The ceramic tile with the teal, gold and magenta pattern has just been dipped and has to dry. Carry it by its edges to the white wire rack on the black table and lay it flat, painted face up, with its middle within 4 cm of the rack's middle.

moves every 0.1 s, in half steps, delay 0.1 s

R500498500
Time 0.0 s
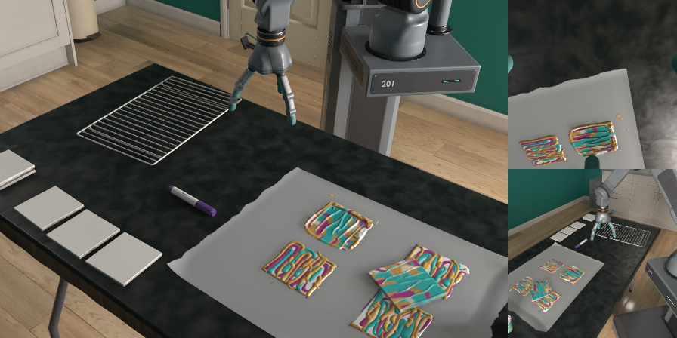C536 R509664537500600500599500511142t500418647i571541647m429541647e552548577

R506500495500504500500
R513502487500512500500
R522504476500522500500
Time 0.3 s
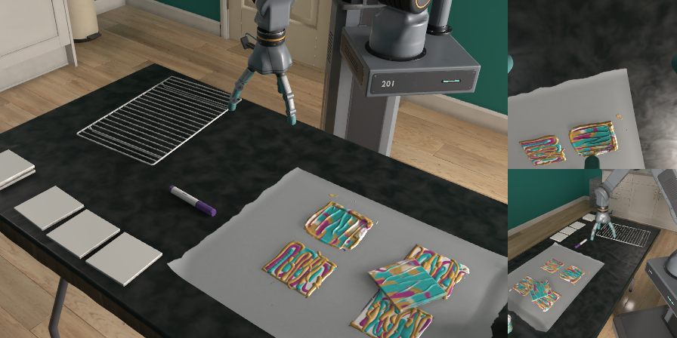C536 R510664537500600500599500510142t500418647i571541647m429541647e552548576

R529506467500532500500
R536508458500538500500
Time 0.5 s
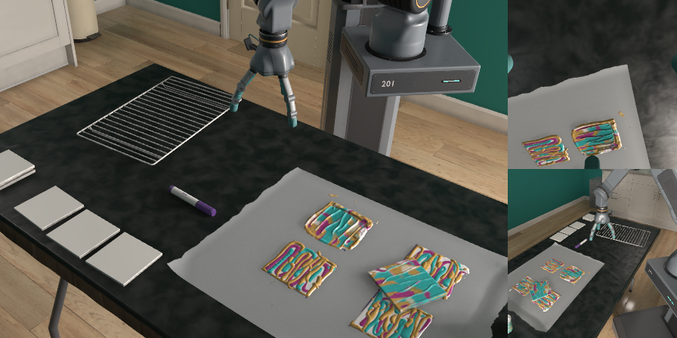C536 R511665535500600500600500503142t500418647i571541647m429541647e553548574

R540510454500544500500
R543512450500546500500
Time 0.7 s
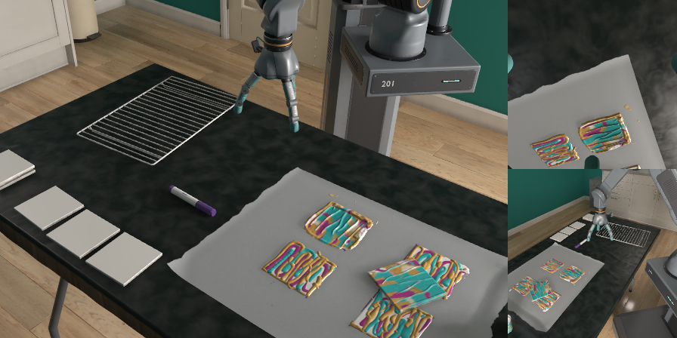C536 R515666530500600500599500488142t500418647i571541647m429541647e554549572

R543512450500546502500
R543512450500546502500
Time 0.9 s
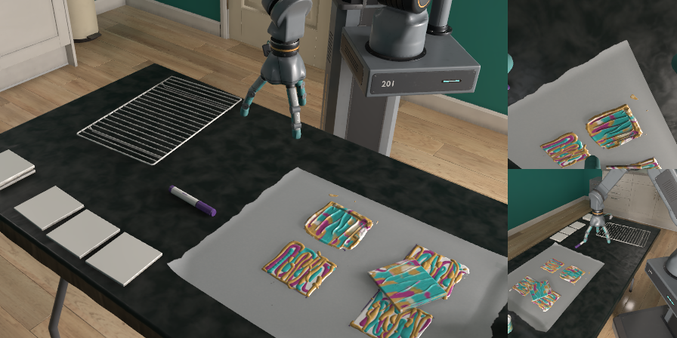C536 R518667527500600500598500478142t500418647i571541647m429541647e556550569

R543512450500546500500
R543512450500548500500
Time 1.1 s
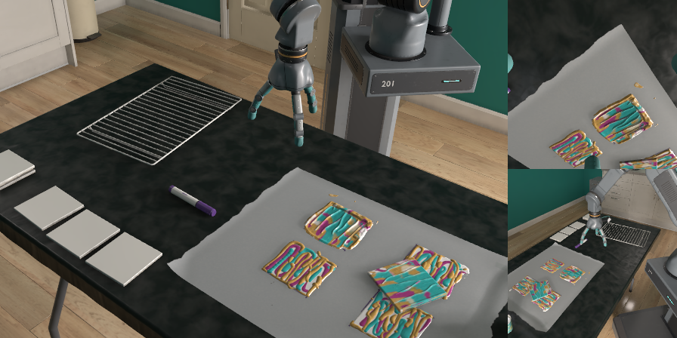C536 R522668522499600501594501465142t500418647i571541647m429541647e558551566

R543512450500548500500
R543512450500548500500
